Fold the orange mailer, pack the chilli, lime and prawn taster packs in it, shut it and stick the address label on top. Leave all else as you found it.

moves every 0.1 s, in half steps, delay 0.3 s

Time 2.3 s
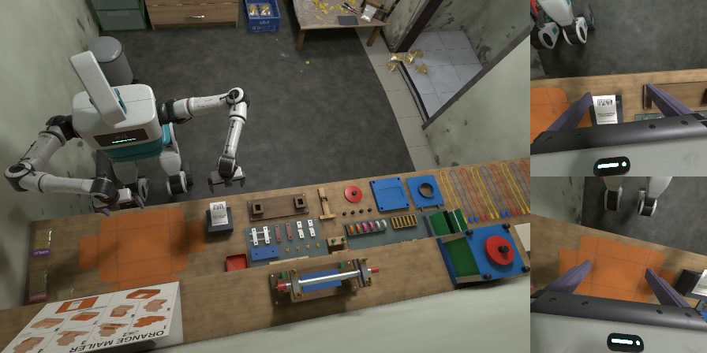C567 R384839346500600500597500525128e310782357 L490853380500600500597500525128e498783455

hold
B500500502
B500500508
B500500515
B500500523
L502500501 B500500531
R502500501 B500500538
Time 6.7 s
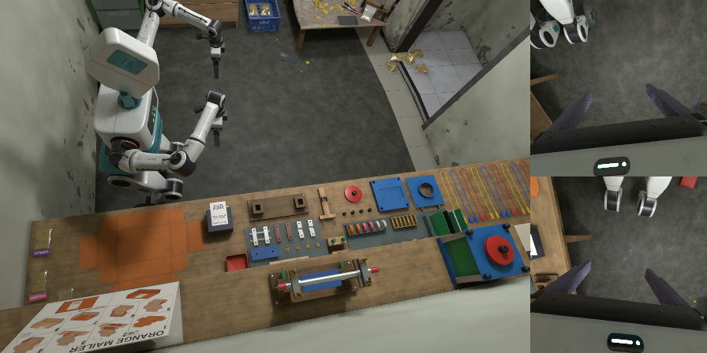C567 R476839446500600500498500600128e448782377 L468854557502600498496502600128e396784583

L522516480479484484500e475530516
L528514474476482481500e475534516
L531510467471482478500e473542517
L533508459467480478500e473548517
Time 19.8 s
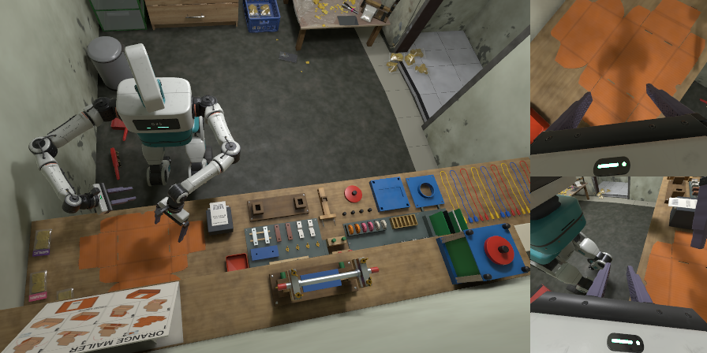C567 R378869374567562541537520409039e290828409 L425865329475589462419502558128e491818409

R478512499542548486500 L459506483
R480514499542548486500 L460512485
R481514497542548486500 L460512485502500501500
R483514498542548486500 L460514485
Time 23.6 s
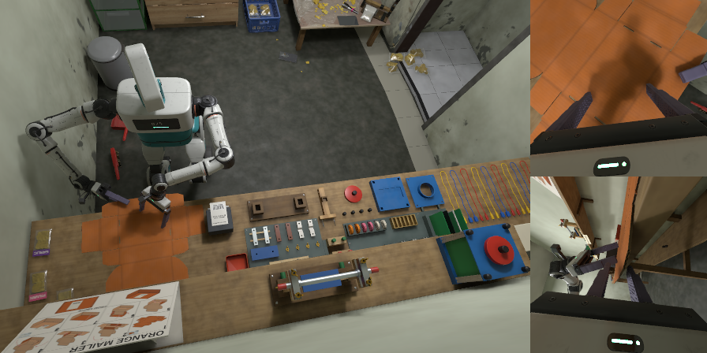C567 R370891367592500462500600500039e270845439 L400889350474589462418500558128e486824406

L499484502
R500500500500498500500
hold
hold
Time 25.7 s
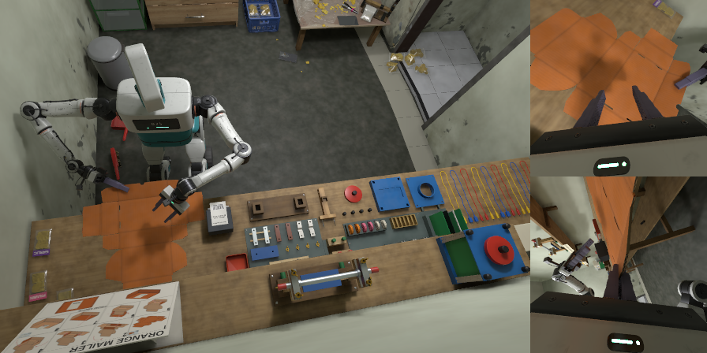C567 R368884385591528469491586551003e265834460 L415869349443579477429467562064e507830416

R498498504539498507500 L534480491507504522500
R500502496539500507500 L536482492507506520500
R502504492539500507500 L540486489507506520500
R502510488539500507500 L541488488507504522500
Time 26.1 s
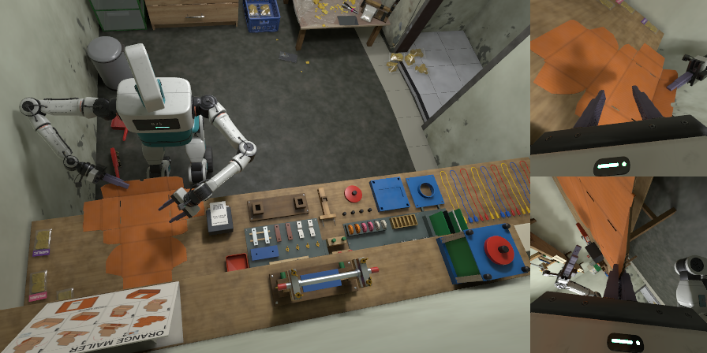C567 R368882388589539478487569572003e265833459 L422863348429569483438452562064e512835420

R504516484539500507500 L543494487507504522500
R503520481537500506500 L543498487508504523500
R504522480537500506500e515512438 L542502484508504523500
R506522476537500506500 L542504484507504522500
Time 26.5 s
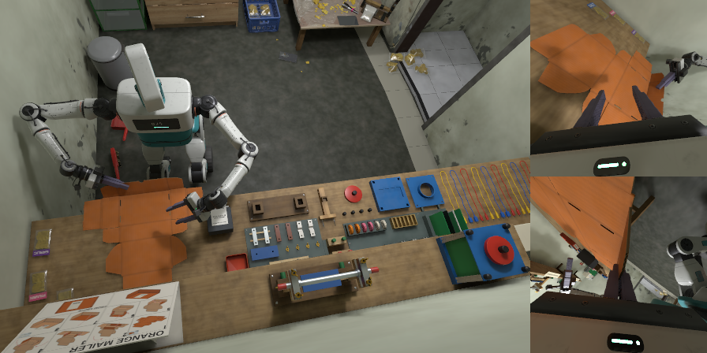C567 R368882386587548488485549586003e265835453 L430860346420559488448441562064e513838421

R507522474537500506500 L542504484507506520500
R506524472536502505500 L542502486506504519500
R507526470536502505500 L524502490503502511500
R507522470534502505500
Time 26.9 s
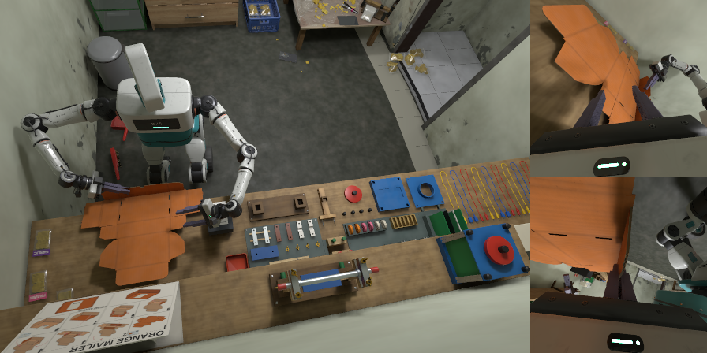C567 R369886381584554505482519596003e270839437 L441860342410543494463429560064e510844419

R504514480520500501500 L498500499
hold
R502502496
hold
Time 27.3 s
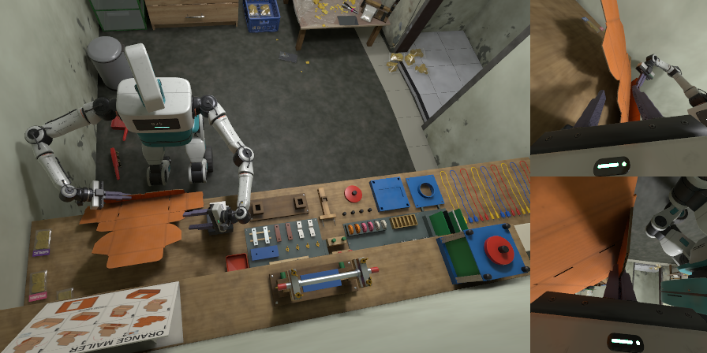C567 R370891376581555519482493598003e276841425 L445860341407536497469425559064e508844417

hold
hold
hold
L501500498
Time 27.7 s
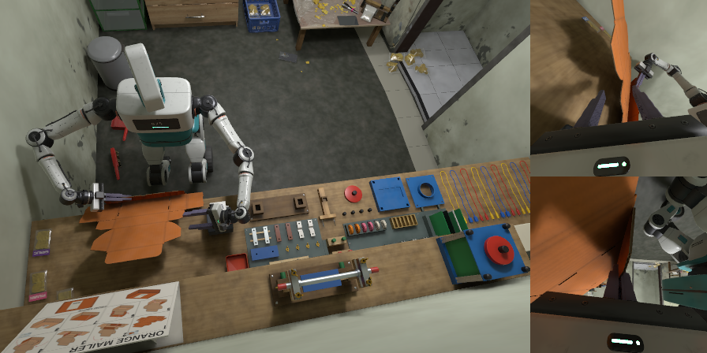C567 R370891375581555519482493598003e276841425 L445860341407537497469425559064e508844417

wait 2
R502502496501500498500
hold
L493504501502500501487
L461512504501502503500
L426520506497504505468
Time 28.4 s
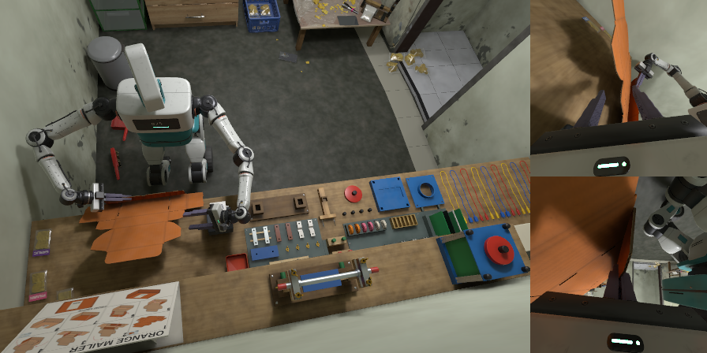C567 R370891375581555519482493598003e276841425 L446860341407537497469425559064e508844417

L410522506496506507500
L409522508498508508500
L409522508499510511500
L417520508498510512468e459520480
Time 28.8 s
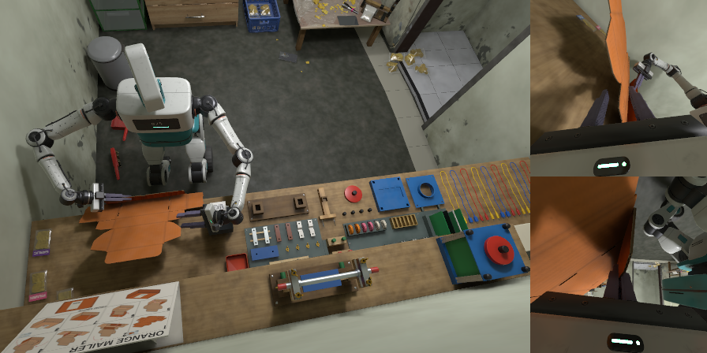C567 R370891375581555519482493598003e276841425 L435863342406534499472425560037e506847417

L451514503498506508500
L484504500
hold
L496504500498498499500
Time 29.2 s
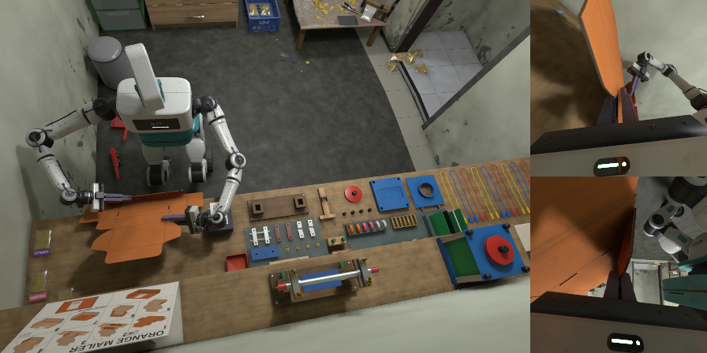C567 R370891375581555519482493598003e276841425 L416867343404527505482424563004e498853413

R503500499 L496500503482500495500
R504496500497502501500 L494498506467500494500
R504494502496500500500 L496500507463500494500
R504490505 L497502505464502495500
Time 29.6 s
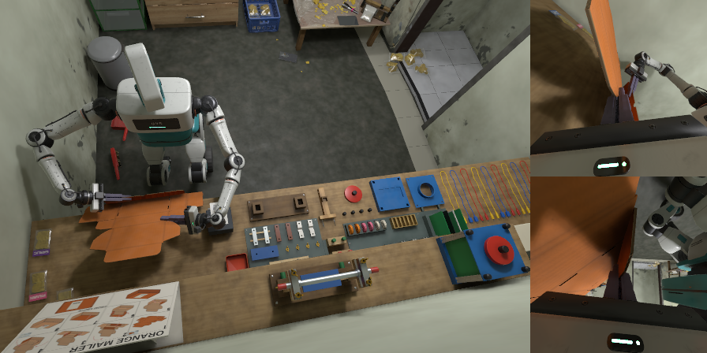C567 R370891375582554519482492598003e276841426 L416867344403526506485428568003e498853413

R503486506496500498500 L496506503466502495500
R505484507496500498500 L497510501467502494500
R503480506496500498500 L498516499471500496500
R503478506496500498500 L498518499473500495500
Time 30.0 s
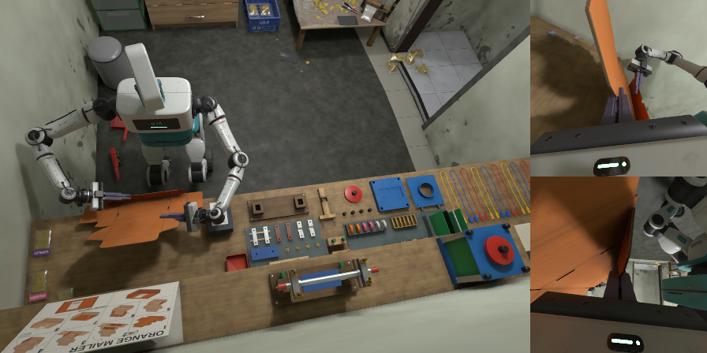C567 R369890377582555518482494598003e275841427 L415866345404529501485445582003e501854416

R503478506496500498500 L498522499476500494500
R504478505496500498500 L499524497480500496500
R506476497495500497500 L500528491481500497500
R508474486 L502530483484500496500
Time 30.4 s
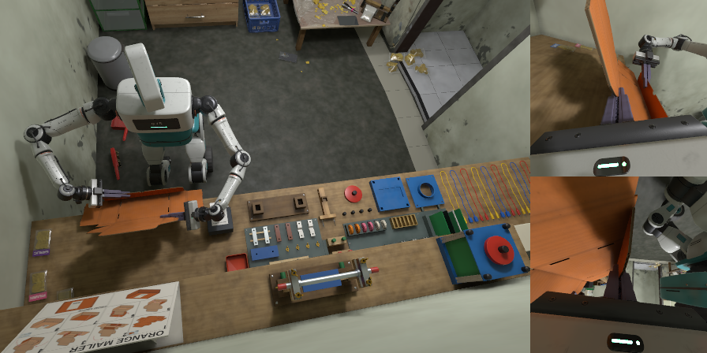C567 R369886379582555517482495598003e274839430 L415869345405532495483465592002e505857419

R511472476495500497500 L503536474486500497500
R511476472 L503536474484500496500
R510486469494500499500 L500524482470498493500
R509496471 L499510493459498492500
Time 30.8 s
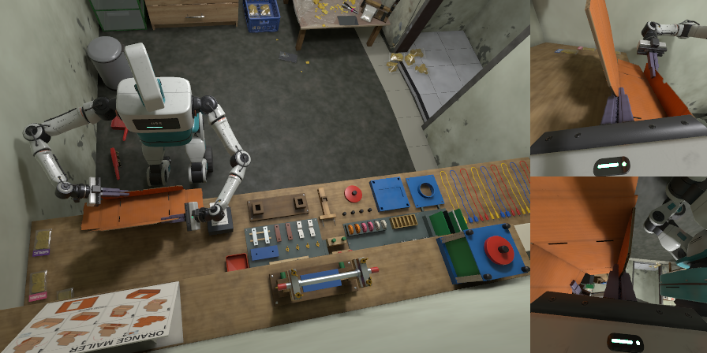C567 R370880377582555516482497598003e274838429 L416874342406533492483475595002e503859418

R509500482 L499506497472500494500
L498508499488500496500
L498508499496500498500
hold
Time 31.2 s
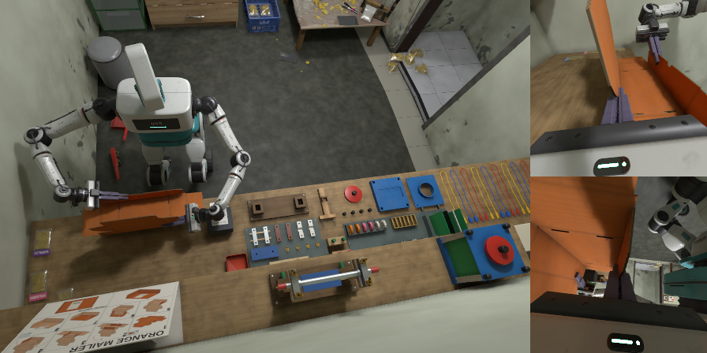C567 R370879372582555516482499598003e276838426 L416876340407534484482496598002e504860420

hold
R504500497498500499540
R504500497498500499540
R504500497498500499540
R505500498498500499540
R504500497498500499540
R501500498498500499540
